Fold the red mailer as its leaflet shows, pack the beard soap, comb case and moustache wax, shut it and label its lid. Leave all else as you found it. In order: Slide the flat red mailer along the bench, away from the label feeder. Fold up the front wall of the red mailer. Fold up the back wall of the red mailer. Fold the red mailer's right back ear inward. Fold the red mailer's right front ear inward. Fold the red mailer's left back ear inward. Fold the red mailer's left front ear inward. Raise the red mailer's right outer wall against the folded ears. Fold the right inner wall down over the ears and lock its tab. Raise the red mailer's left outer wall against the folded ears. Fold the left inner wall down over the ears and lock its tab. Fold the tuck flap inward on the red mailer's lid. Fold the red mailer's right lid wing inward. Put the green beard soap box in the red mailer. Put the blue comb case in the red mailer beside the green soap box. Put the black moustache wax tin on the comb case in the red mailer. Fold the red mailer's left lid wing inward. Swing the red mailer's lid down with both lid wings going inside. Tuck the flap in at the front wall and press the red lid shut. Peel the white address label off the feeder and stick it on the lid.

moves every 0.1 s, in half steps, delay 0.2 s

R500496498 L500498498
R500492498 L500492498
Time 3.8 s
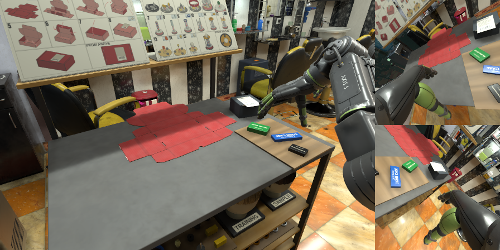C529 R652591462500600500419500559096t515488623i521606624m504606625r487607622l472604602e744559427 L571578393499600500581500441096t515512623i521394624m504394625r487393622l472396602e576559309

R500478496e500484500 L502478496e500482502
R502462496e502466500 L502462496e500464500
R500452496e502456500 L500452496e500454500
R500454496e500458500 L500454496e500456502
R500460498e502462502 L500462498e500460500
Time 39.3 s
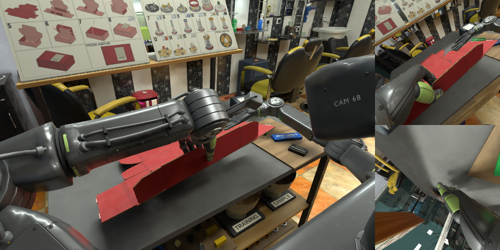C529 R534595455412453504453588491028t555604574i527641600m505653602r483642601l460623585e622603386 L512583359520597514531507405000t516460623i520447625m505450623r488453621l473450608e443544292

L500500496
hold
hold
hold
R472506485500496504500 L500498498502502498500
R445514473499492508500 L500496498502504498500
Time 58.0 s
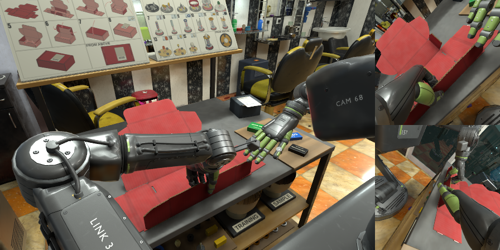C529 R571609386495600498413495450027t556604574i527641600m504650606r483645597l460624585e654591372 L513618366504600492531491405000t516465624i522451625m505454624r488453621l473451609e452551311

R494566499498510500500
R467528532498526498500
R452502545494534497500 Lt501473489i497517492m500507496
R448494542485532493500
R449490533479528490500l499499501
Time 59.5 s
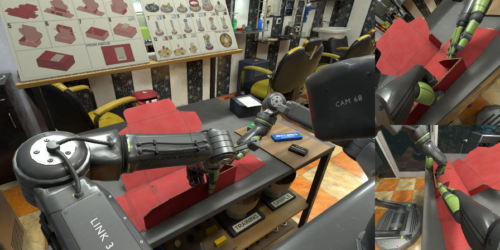C529 R551616384512584447401509490027t556604574i526641601m504651606r482645597l460624584e633598384 L514618366504600492531491405000t516465624i521451625m504455624r488453621l473451609e452551311

R496482446470506481500i502504494m500505494
R503488455480502484500i502503494 L502506496500500500500
R502494480491500493500i502503494
Ri503503495
Ri504503494 Li498516492m501504498
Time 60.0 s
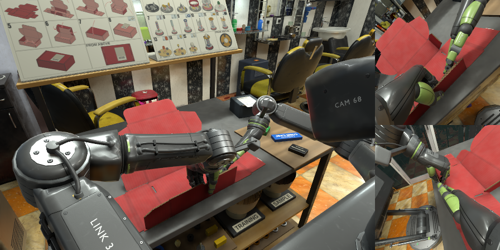C529 R549611372522565427403524492028t556604574i525643597m504650606r482645597l460624584e628599386 L514618366504600492531491405000t516465624i521452625m503455623r488453621l473451609e452551311

Ri504503494
Ri504504493
R499500510509496507500i503503493
R497500528520492514500i503504492
R498496538526490517500i501503493
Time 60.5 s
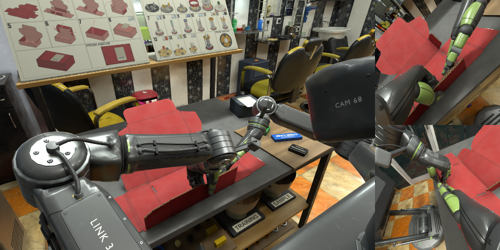C529 R549611372522564427403524492029t556604574i528646594m504650606r482645597l460624584e628599386 L514618366504600492531491405000t516465624i521452625m503455624r488453621l473451609e452551311

R500488538526488519500i501504492
R505478530526488519500i499501497
R510470523528490517500i498499502
R514462521528490517500i498497504
R514460519528490517500
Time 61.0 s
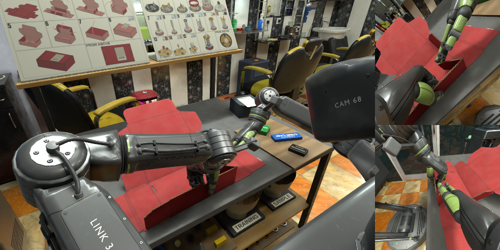C529 R548610381516581443401511487031t556604574i529649590m504650606r482645597l460624584e628597386 L514618366504600492531491405000t516465624i521452625m503455624r488453621l473451609e452552311

R531476507528494517500i500498502e545482483
R554500492528498517500i500498503
R569514485526502519500
R571518485526502519500 Lt501472488i498517492
R569518485526502519500
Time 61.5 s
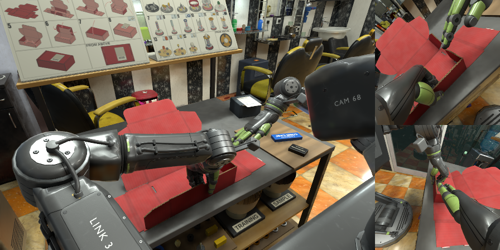C529 R556604386504594467402498482029t556604574i527645595m504650606r482645597l460624584e638593382 L514618366504600492531491405000t516465624i521452625m503455624r488453621l473451609e452551311

R569518485524502520500 L500504498
R564530481522506520500 L498490498498498500500
R556544476520512520500 L496472500496492498500e505480493
R541560472514520519500 L496456500494490497500
R527572471506526519500 L496450498494490497500
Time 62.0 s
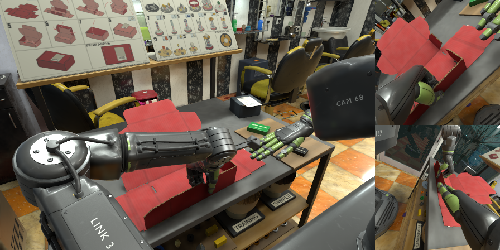C529 R575612382483598492403481483028t556604574i527644597m504650606r482645597l460624584e667582358 L514617366505599491532490406000t515465624i521451625m503454624r488453621l473451609e452551311

R517580470502528518500 L494450501494490497500t501474488i498518491m502506496
R513582472502528518500 L494452501492490497500
R492560499501520512500 L496466500494492499500
R462528536 Lt501474489i498516492m501508496
R442508558 Lm501509495r501504498
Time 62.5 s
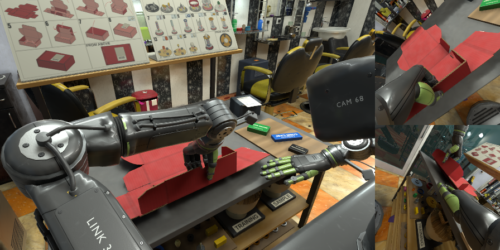C529 R581631375466594501406466503028t556604574i527644597m504650606r482645597l460624584e675565337 L513605366509599486540483410000t515464624i521452625m504453624r488453622l473451609e454545308

R438504561
R456502543 L498522498502500500500
R480498518 L498550496504502502500
R493494511502490500500 L500566496504502502500e497524514
R494492517500476500500r501500500 L500570496504500502500e500524516
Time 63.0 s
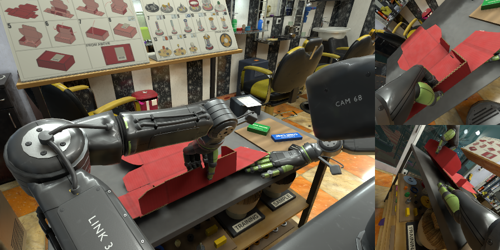C529 R568635388464593502407464507028t556604574i527644597m504650606r482645597l460624584e670578352 L513607366509599486542484411000t515465624i521452625m504453624r488454621l473451609e454545309

R488484521500472502500 L500550498t502473489i498516492r500501500
R484472518500474502500i499498502 L500522498
R479464510500474500500i499502497
R470464505500476500500i499504495
R464468500500476502500i500505494m501504495
